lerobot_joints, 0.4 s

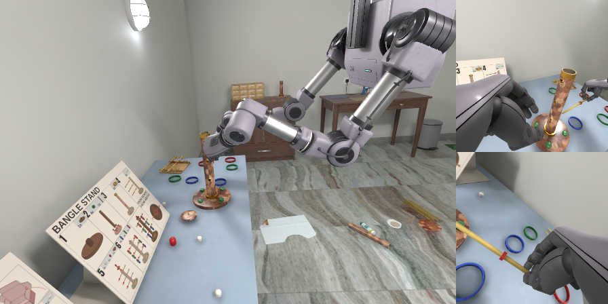R joints 33 5 55 8 -52 -6, 660 -318 878, 0 0 -100, 100 3 0, 3, tips 15 38 124, 21 56 126, 5 56 125, -12 43 55, -28 40 51. L joints 24 -7 98 34 -84 10, 582 76 1050, -11 -64 -76, -98 21 -3, 23, tips 15 -28 124, 22 -66 125, 5 -66 126, -11 -40 66, -27 -38 60. Torso joints 564. Base. Camera 504 920 1380, 6 -93 -36, -100 -3 -7
{"right_j1.pos": 33.1, "right_j2.pos": 5.3, "right_j3.pos": 55.2, "right_j4.pos": 8.1, "right_j5.pos": -51.7, "right_j6.pos": -6.3, "right_grip.pos": 3, "right_thumb_x.pos": 14.6, "right_thumb_y.pos": 38.4, "right_thumb_z.pos": 124.1, "right_index_x.pos": 21.2, "right_index_y.pos": 55.9, "right_index_z.pos": 125.8, "right_middle_x.pos": 5.0, "right_middle_y.pos": 56.1, "right_middle_z.pos": 124.7, "right_ring_x.pos": -11.8, "right_ring_y.pos": 43.0, "right_ring_z.pos": 55.3, "right_little_x.pos": -27.8, "right_little_y.pos": 40.4, "right_little_z.pos": 50.6, "left_j1.pos": 23.7, "left_j2.pos": -6.5, "left_j3.pos": 97.8, "left_j4.pos": 33.6, "left_j5.pos": -83.7, "left_j6.pos": 10.1, "left_grip.pos": 24, "left_thumb_x.pos": 15.0, "left_thumb_y.pos": -27.9, "left_thumb_z.pos": 124.2, "left_index_x.pos": 22.1, "left_index_y.pos": -65.5, "left_index_z.pos": 125.0, "left_middle_x.pos": 5.0, "left_middle_y.pos": -65.7, "left_middle_z.pos": 125.6, "left_ring_x.pos": -11.3, "left_ring_y.pos": -40.1, "left_ring_z.pos": 66.1, "left_little_x.pos": -27.1, "left_little_y.pos": -37.7, "left_little_z.pos": 59.6, "t1.pos": 563.7, "forward.pos": 0.0, "left.pos": 0.0, "turn_left.pos": 0.0}

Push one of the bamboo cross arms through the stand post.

{"right_j1.pos": 33.2, "right_j2.pos": 5.4, "right_j3.pos": 55.2, "right_j4.pos": 8.2, "right_j5.pos": -51.7, "right_j6.pos": -6.4, "right_grip.pos": 0, "right_thumb_x.pos": 16.6, "right_thumb_y.pos": 52.7, "right_thumb_z.pos": 119.0, "right_index_x.pos": 20.2, "right_index_y.pos": 47.2, "right_index_z.pos": 121.9, "right_middle_x.pos": 5.0, "right_middle_y.pos": 49.6, "right_middle_z.pos": 121.7, "right_ring_x.pos": -11.6, "right_ring_y.pos": 42.2, "right_ring_z.pos": 55.8, "right_little_x.pos": -27.6, "right_little_y.pos": 40.5, "right_little_z.pos": 50.7, "left_j1.pos": 37.1, "left_j2.pos": -11.2, "left_j3.pos": 84.4, "left_j4.pos": 39.7, "left_j5.pos": -87.8, "left_j6.pos": 1.8, "left_grip.pos": 23, "left_thumb_x.pos": 15.0, "left_thumb_y.pos": -27.8, "left_thumb_z.pos": 124.2, "left_index_x.pos": 22.1, "left_index_y.pos": -66.1, "left_index_z.pos": 125.2, "left_middle_x.pos": 5.0, "left_middle_y.pos": -66.2, "left_middle_z.pos": 125.5, "left_ring_x.pos": -11.3, "left_ring_y.pos": -39.6, "left_ring_z.pos": 66.1, "left_little_x.pos": -27.4, "left_little_y.pos": -37.6, "left_little_z.pos": 59.0, "t1.pos": 563.7, "forward.pos": 0.2, "left.pos": -0.1, "turn_left.pos": 0.0}
